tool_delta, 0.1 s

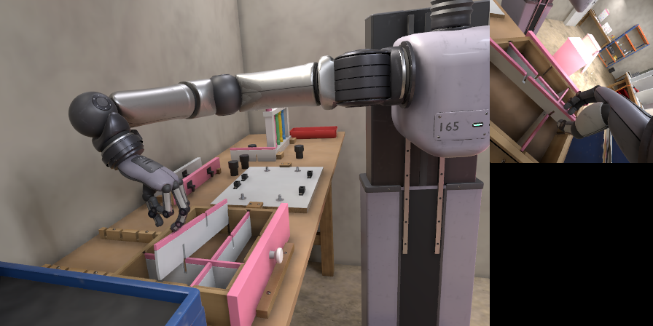R -148 225 508, -3 100 1, 94 3 -33, 19, tips 13 24 104, 20 56 105, 5 56 106, -8 34 55. Base. Camera 1135, -3 27 96, 100 10 0

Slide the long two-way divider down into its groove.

R500500504500501499501t500500500i500500500m500501500r500500499 B500500500
